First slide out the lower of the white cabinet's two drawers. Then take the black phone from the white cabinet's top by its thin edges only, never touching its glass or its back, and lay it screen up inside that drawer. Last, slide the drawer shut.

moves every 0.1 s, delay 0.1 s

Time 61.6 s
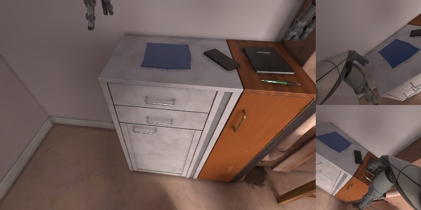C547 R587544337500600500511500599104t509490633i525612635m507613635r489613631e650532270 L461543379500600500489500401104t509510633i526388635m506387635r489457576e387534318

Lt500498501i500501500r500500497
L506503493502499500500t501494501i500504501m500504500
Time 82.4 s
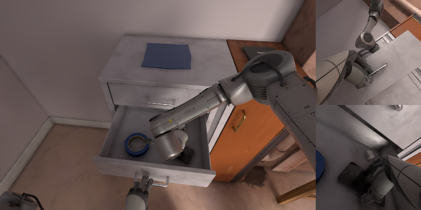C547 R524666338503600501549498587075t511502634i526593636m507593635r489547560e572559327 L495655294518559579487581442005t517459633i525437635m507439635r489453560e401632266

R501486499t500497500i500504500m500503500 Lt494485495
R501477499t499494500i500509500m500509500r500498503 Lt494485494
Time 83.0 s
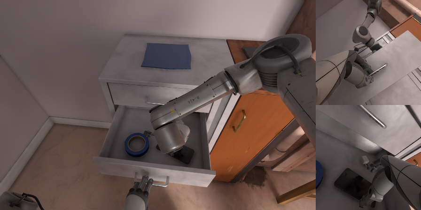C547 R524652338503600501549498587096t509493634i526605636m507606636r489546565e575548328 L495655294518559579487581442005t517459634i525437636m507439635r489453560e401632266

R505446500i500505500r500498504 Lt494486495m499507496
R505446500499501500500 Lt494486495
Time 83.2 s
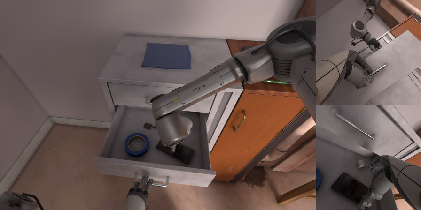C547 R525638338503600500549499587104t509490633i525611635m507612635r489545569e580535326 L495655294518559579487581442005t517459634i525437635m507439635r489453560e401632266

R505447499i500501500 Lt494485495
R505447498r500500501 Lt494485495
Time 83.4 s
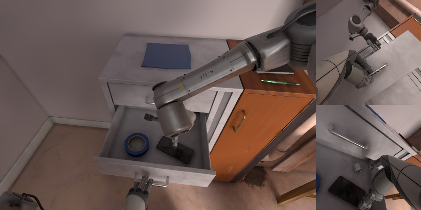C547 R526627338502600500549499587104t509490633i526612635m507613635r489543571e583527324 L495655294518559579487581442005t517459634i525437635m507439635r489453560e401632266

R506446498500500499500 Lt494485495
R506446498500501499500 Lt494485495
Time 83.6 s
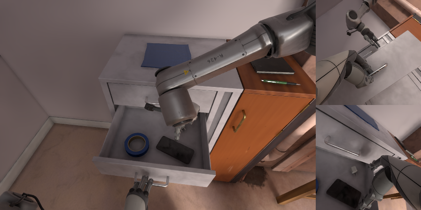C547 R527616337502600500549499587104t509490633i525612635m507613636r489543571e586518322 L495655294518559579487581442005t517459634i525437636m507439635r489453560e401632266

R506447498 Lt494485495
R506447498500501500500 Lt494486495
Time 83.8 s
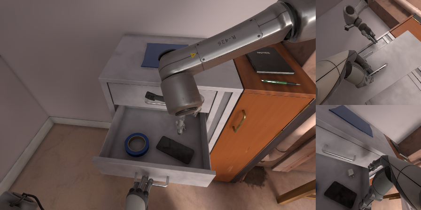C547 R529605337503600500550499587104t509490633i525612635m507613636r489544571e589511318 L495655294518559579487581442005t517459634i525437636m507439635r489453560e401632266

R506449498 Lt494485494
R505456497501500500500 Lt494485494
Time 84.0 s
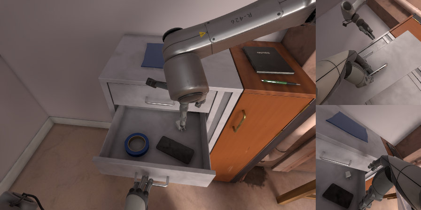C547 R530594337503600500550498586104t509490633i525612635m507613636r489544571e593504314 L495655294518559579487581442005t517459634i525437636m507439635r489453560e401632266

R503467497 Lt494485494
R501482498 Lt494486495
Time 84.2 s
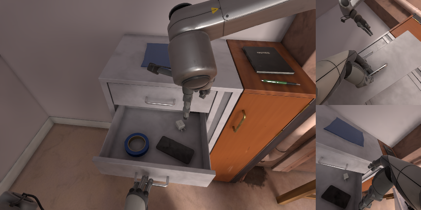C547 R531587337502600501550498586104t509490633i525612635m507613636r489544571e594502312 L495655294518559579487581442005t517459634i525437636m507439635r489453560e401632266

Lt494486495
R500499500 Lt494486495
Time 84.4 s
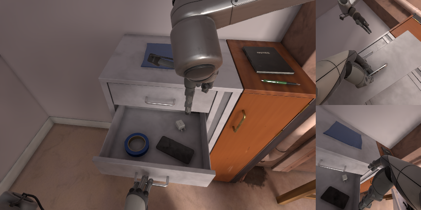C547 R531583337503600501550498586104t509490633i525612635m507613636r489544571e596499311 L495655295518559579487581442005t517459634i525437636m507439635r489453560e401632266

Lt494486495
L500499502t494485495
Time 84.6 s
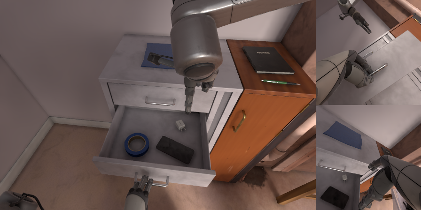C547 R531583337503600501550498586104t509490633i525612635m507613636r489544571e596499310 L495655294518559579487581442005t517459634i525437636m507439635r489453560e401632266

R500499498 L501499511t494485495m500507497
L502499525t494485494
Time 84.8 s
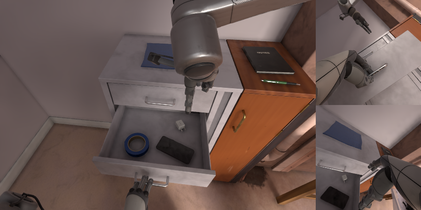C547 R531583337503600501550498586104t509490633i525612635m507613636r489544571e596499310 L495655295518559578487581442005t517460634i525438635m507439634r489453560e401632267

L504500541t494484494i500505498m500505498e501491526
L506500552t494483494e502488532
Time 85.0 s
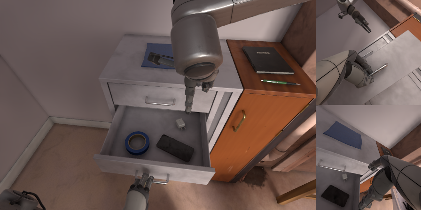C547 R531583337503600501550498586104t509490633i525612635m507613636r489544571e596499311 L496655301518559578487581442005t517460634i525438635m507440634r489453560e401631272

L506499557t494484494e503487533
L506499557t494484494e503486532
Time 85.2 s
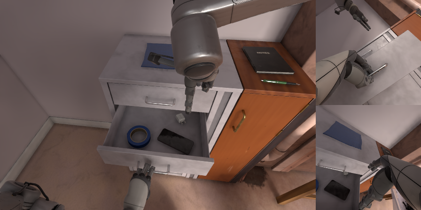C547 R531583337503600501550498586104t509490633i525612635m507613636r489544571e596499311 L497655309518559579487581442004t517460634i526438635m507440634r489453560e401630275

L507499556t494484494e504486531
R500499498 L507498556t494485494e505486529
